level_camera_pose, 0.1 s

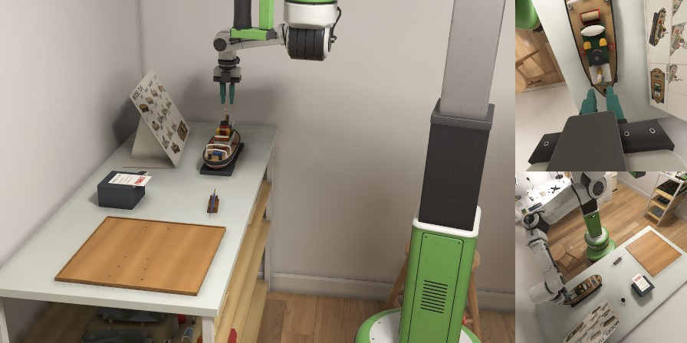R -100 643 2206, 0 100 0, -99 0 14, 21. Base. Camera 1692, 1 39 92, 100 -2 0
R475661801500600500401500514021 B500500500

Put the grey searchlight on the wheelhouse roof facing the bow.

R479651801500600500401500514021
